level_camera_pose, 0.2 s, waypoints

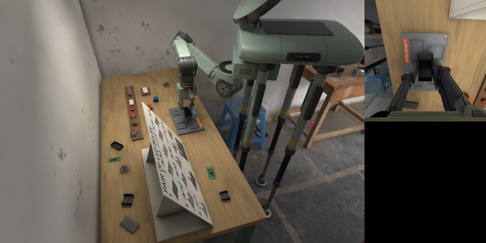R 3 690 886, -1 100 1, -96 -1 -29, 33. Base. Camera 1657, -2 65 76, 100 3 0
R501673472499600501404499471033 B500500500

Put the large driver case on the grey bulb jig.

R508675467500600500403500474028
